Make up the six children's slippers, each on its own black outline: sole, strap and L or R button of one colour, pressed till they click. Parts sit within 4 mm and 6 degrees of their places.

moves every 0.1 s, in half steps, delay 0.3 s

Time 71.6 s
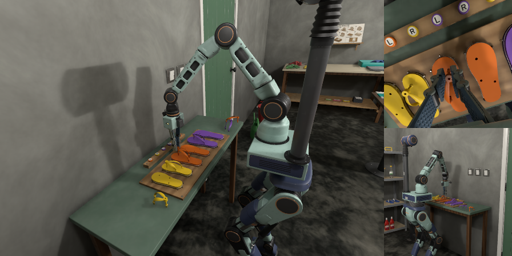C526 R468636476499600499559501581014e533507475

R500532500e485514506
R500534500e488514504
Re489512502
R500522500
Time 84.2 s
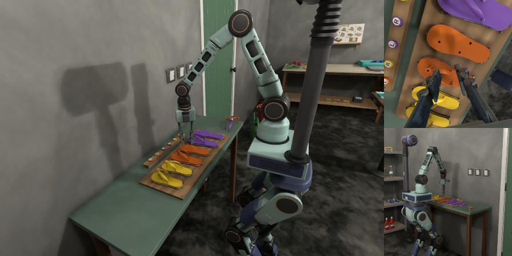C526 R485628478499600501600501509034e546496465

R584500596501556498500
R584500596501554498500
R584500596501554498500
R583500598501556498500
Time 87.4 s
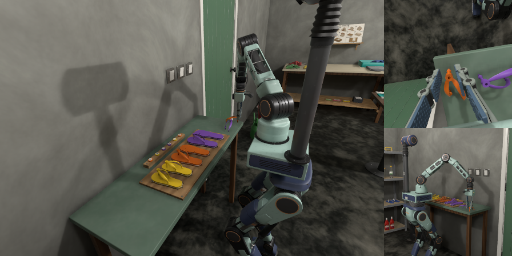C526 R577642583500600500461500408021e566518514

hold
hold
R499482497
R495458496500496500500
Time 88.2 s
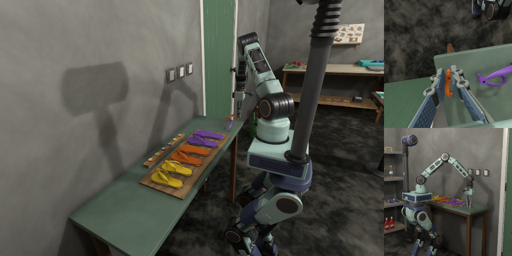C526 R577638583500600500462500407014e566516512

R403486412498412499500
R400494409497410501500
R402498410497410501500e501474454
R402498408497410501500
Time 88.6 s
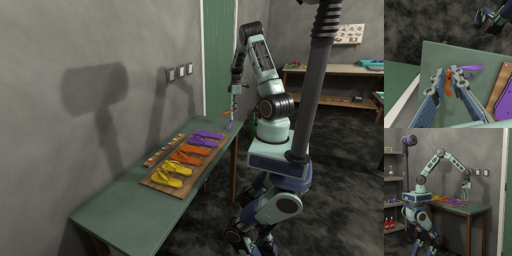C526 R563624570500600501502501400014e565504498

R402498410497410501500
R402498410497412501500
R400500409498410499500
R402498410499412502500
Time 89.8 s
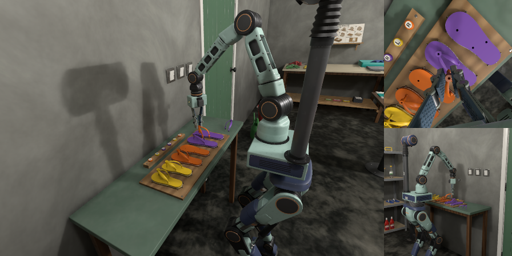C526 R497623510500600501585500552014e554496476

R464550464497466501500
R487542487499488502500
R498524499499498502500
R502508501
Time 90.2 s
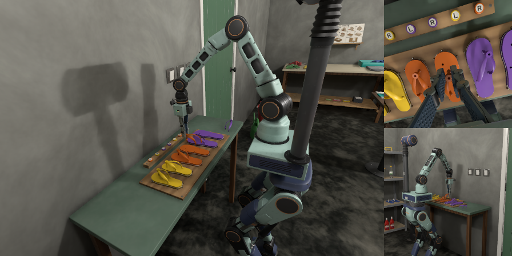C526 R478628494500600501544499590014e544501479

hold
hold
R499510502
R500520500499500502500
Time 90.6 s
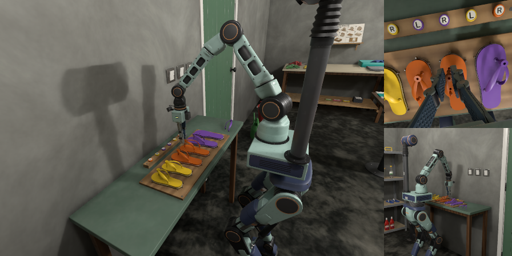C526 R477634492499600500538500592014e540504481

R500522500
R502520501502500501500
R500522500
R500522500
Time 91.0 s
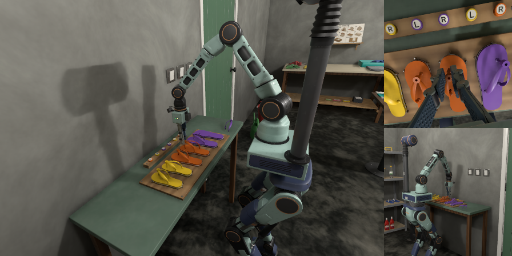C526 R477637492499600500539501592014e539505482

R500526500
R500536500
R500538500
hold
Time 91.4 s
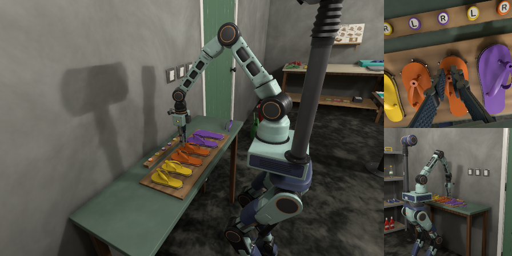C526 R477639492499600501539500592014e537506482

R500520500
R500508500
R500498500
R500490500
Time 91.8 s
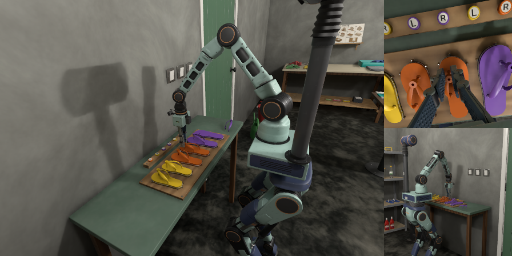C526 R477640492499600501538500592014e537507482

R500488500
hold
hold
hold
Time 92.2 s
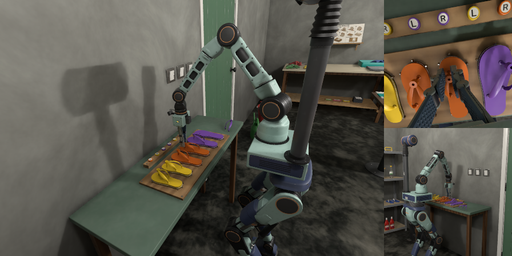C526 R477639492499600501539500592014e537506482

R500508500
R500514500500500500514
hold
R502502501
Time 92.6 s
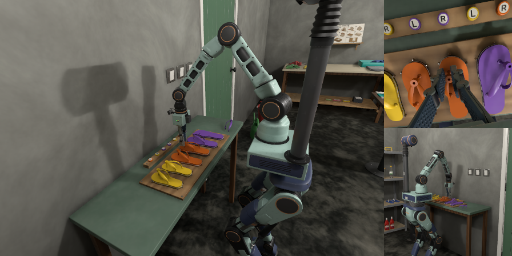C526 R477639492499600501539500592014e538506481

hold
hold
hold
R500480500
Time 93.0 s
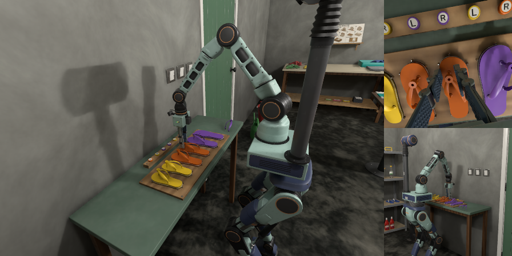C526 R477640492499600501539500592028e537507482

R501460503
R513446513500508500500
R528446529500518500506
R554466552498532499500
R579490573498546499500
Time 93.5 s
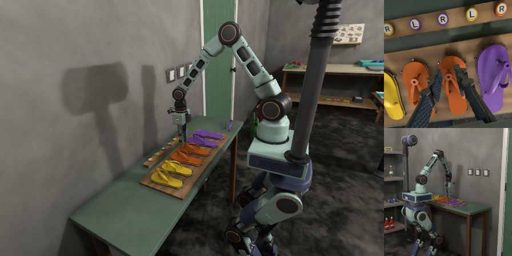C526 R477636492499600501539500592029e539505481

R591500588500556500500
R596498592501558498500
R597498594501558498500
R597500594501558498500e537498523
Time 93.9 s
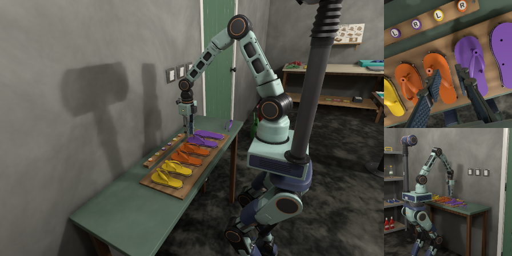C526 R488628503499600500559501580035e549499480

R597500594501558498500
R597500594501558498500
R597500594501558498500
R595500594501558498500
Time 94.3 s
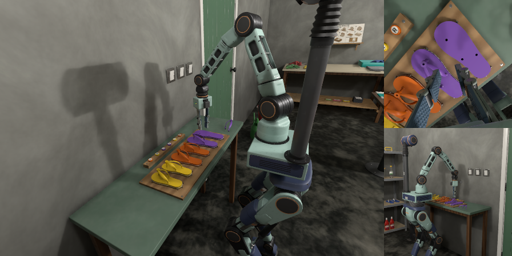C526 R510628524499600501588501547035e558497483

R595500594500558500500
R597500594500558500500
R598500592501558498500
R591502588501554498500
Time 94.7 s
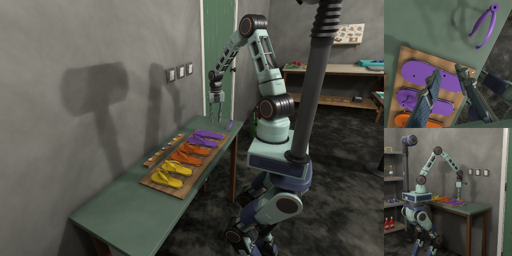C526 R532628545500600500600500504035e564498489

R575514572501544498500
R555528555503534499500
R530538529503518499500
R511538510
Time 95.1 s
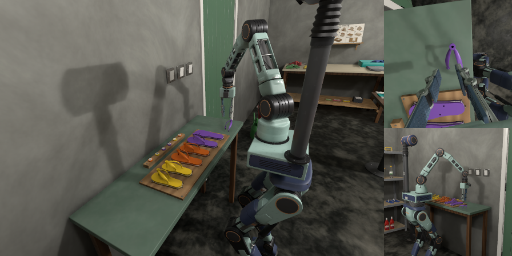C526 R553628565500600499592500461035e569503498

R499524502
R498508499500500500500
hold
hold
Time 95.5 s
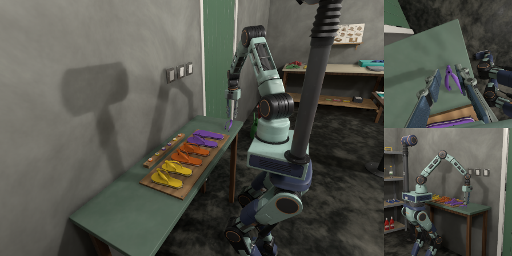C526 R561635572500600500584500446035e569509506

R501512498
R501524498
R500528500e504512512
R500524500500500500466e505510510
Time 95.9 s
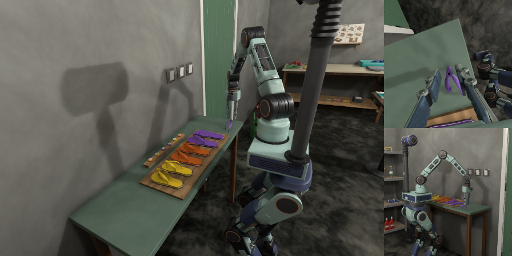C526 R561636572500600500584500446035e569510507

R500514500e502506507
R500506500
hold
hold
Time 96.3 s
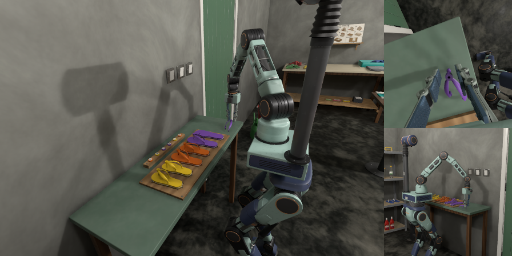C526 R561642572500600500584500446033e570512509

hold
hold
hold
R498486499500498500500
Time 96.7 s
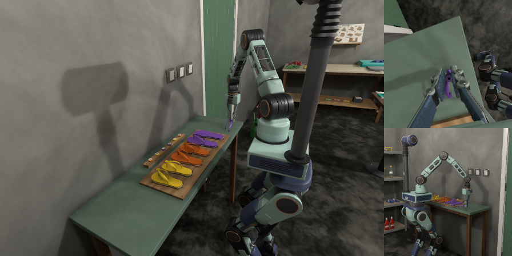C526 R561642572500600500584500446015e570512509

R491470497500492500500
R468458483500476500500
R443458468500456500500
R421466454500436500500
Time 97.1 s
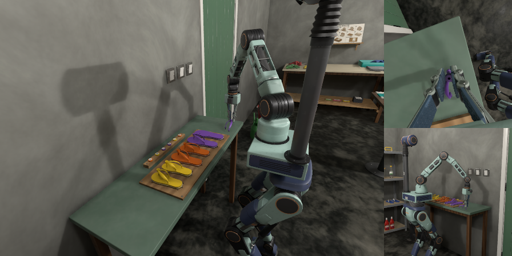C526 R561641572500600500585500447014e570512509

R405476444500420500500
R396484439498414499500
R396484439497414501500
R396486439497414501500
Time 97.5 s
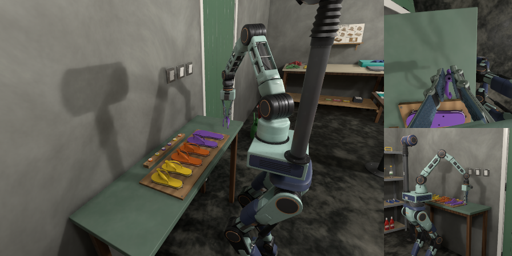C526 R550633566500600500597500476014e568506502

R398486440499416502500
R396486439499414502500
R401490443497418501500
R417506453498432499500e477514511
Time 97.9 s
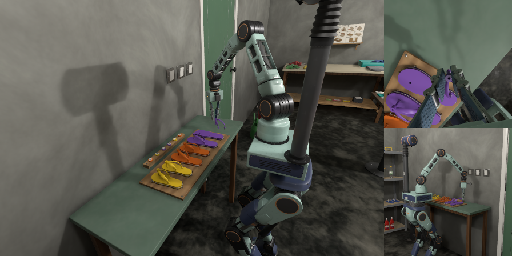C526 R527629552501600500591499541014e563503496

R434522463499448502500
R463532479499468502500
R486532491499488502500
R497520497
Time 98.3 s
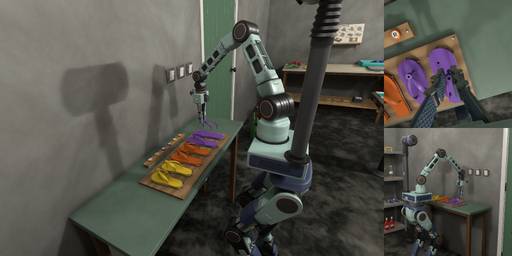C526 R505628540502600500551499586014e557504495

hold
R500500500500500500500
hold
hold
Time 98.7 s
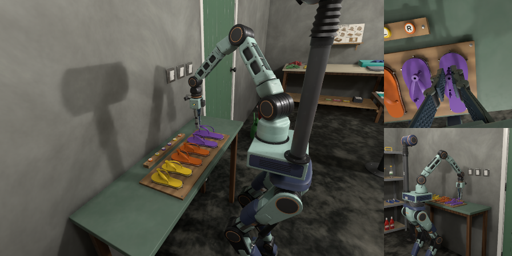C526 R500634537500600500538500593014e554508498

R500504500
R502512501502500501500
R502518501
R500522500
R500526500
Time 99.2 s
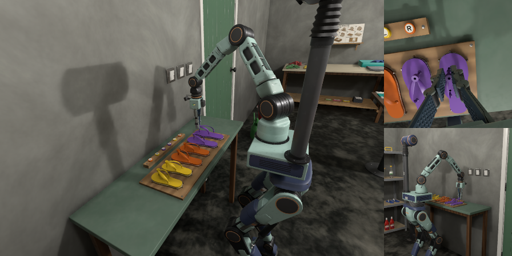C526 R500634537500600500538500593014e554508499

R500528500
R501526498
R500532500
R500534500
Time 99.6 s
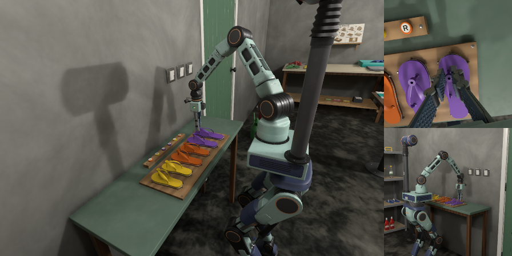C526 R500639537500600500537499593014e552510500

hold
R500524500
R500512500
R500504500
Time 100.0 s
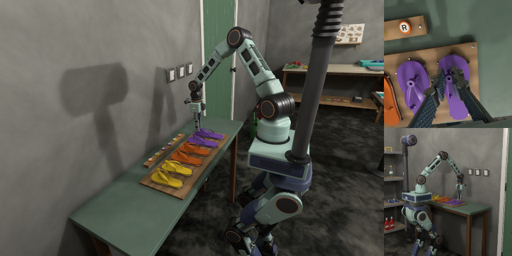C526 R500639537501600501537499593015e551510500

R500496500
hold
hold
hold
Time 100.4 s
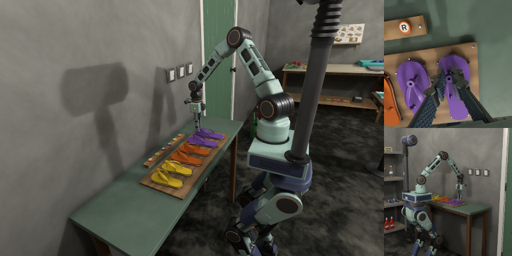C526 R500639537501600501537499593014e552510500

R500496500
R500494500
hold
R500498500
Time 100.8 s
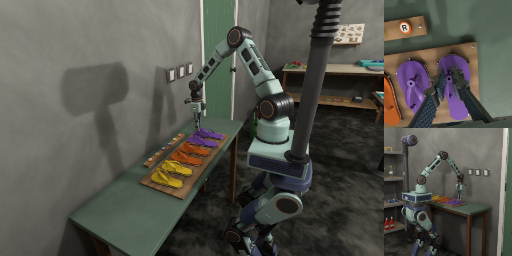C526 R500639537500600500538499593014e552509500

hold
hold
R502506501
R502512501500500500514
hold
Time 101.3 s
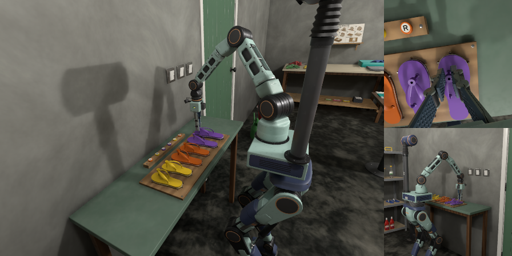C526 R500638537500600500537499593014e553509500

hold
R500500500
hold
hold
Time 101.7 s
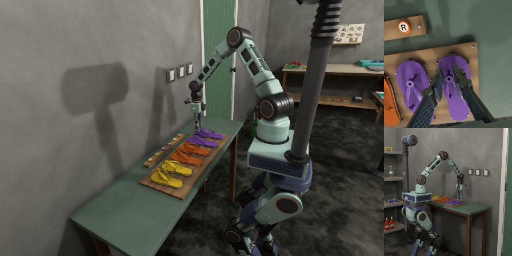C526 R500640537500600500537500593028e552510500

R500486500
R498470499
R490454499
R476452496501502498510
R447472495500506500500
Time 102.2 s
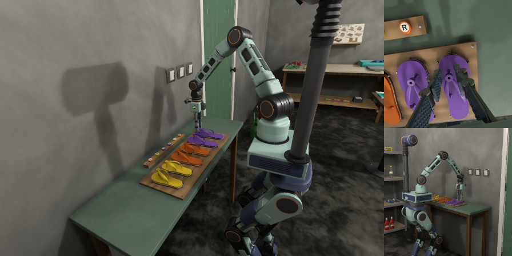C526 R500638537500600501537499593029e552509500

R421498490498510499500
R401514487498512499500
R393520485500512500500
R412532487501508503500
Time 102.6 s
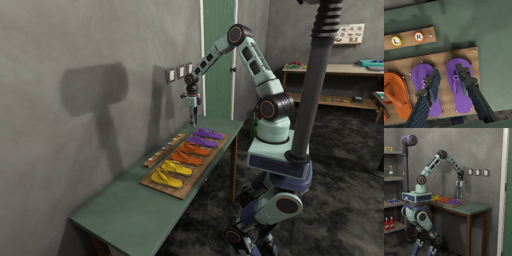C526 R492630536500600501540499592039e552507496

R437542491501506503500
R467540497
R487532500
R500518500
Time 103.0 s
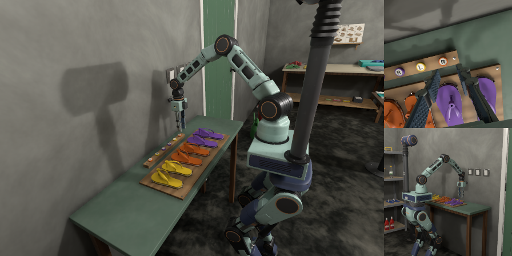C526 R471635533500600500547500588039e537517498

hold
hold
hold
R500508500
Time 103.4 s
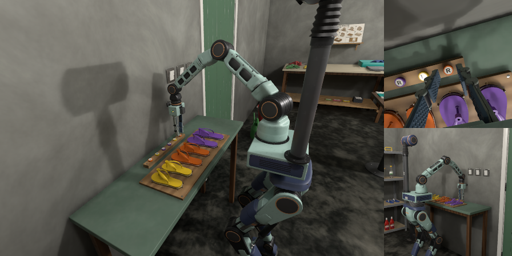C526 R468641533500600500548500588039e533522500

R500514500
R502516501
R502514501500500500462
R500510500
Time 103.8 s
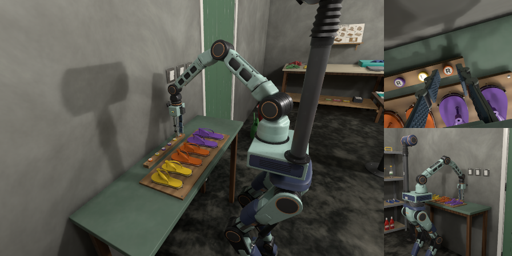C526 R469642533500600500548500588039e533522500

hold
hold
hold
R500486500
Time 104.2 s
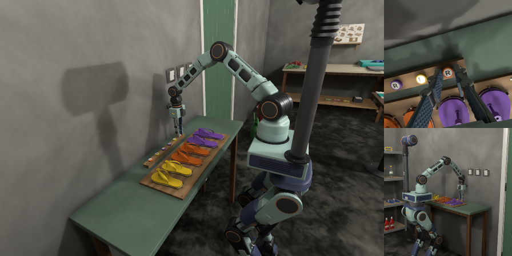C526 R469645533500600500548500588023e532524500

R501468496
R505450472e521466482
R511438443e528448467
R516440415
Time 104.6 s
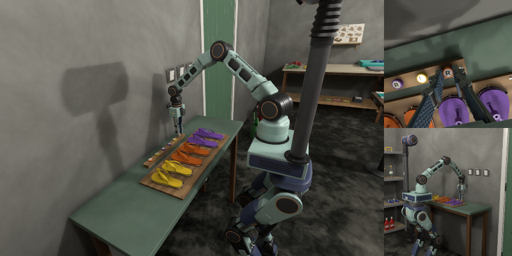C526 R469643533500600500548500588022e532523500

R520450397
R522462391
R521470395
R517488406
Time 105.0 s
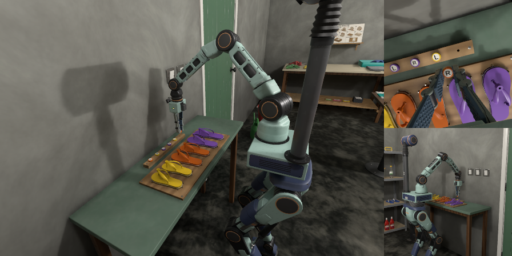C526 R472629516499600501548500588022e539509489

R513506424
R509520455
R504526482
R501518496
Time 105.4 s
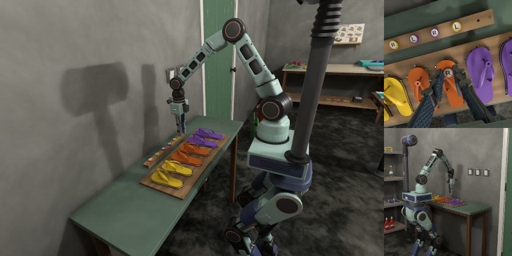C526 R476626495499600501548500588022e543502479

hold
hold
R508504496
R513508494
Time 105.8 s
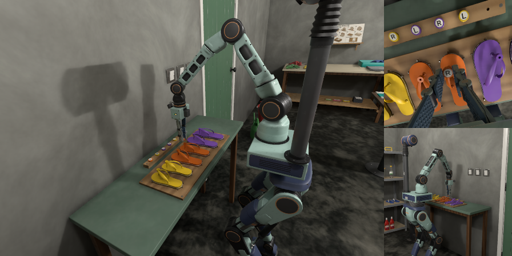C526 R476630493500600500548500588022e541503479

R513510494
R506510496
R503514497
R503518499
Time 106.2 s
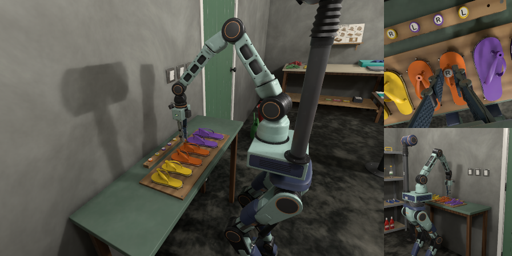C526 R478631492500600500548500588022e542502478

R500520500
R499520502
R500524500
R500534500
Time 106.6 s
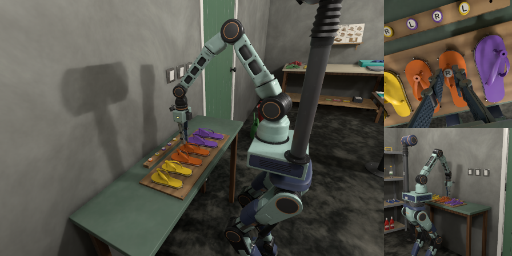C526 R479634491500600500548500588022e540503479

R500536500
hold
R500526500
R500516500
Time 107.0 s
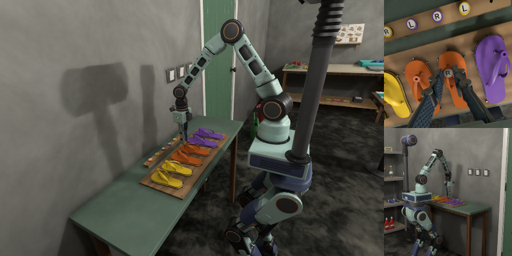C526 R479635491499600500548500588022e539503479

R500504500
R500496500
R500494500
hold
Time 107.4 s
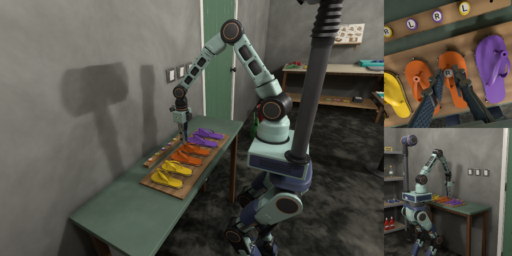C526 R479635491499600500548500588022e540503479

hold
hold
R499504502
R499508502500500500514
R500506500
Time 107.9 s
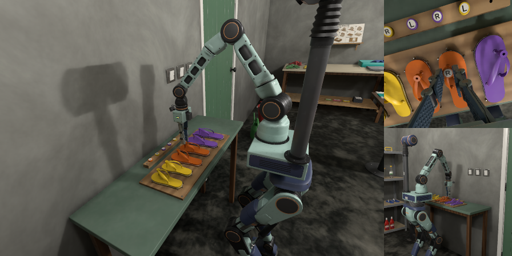C526 R479634491500600500548500588022e540503479

hold
hold
hold
hold
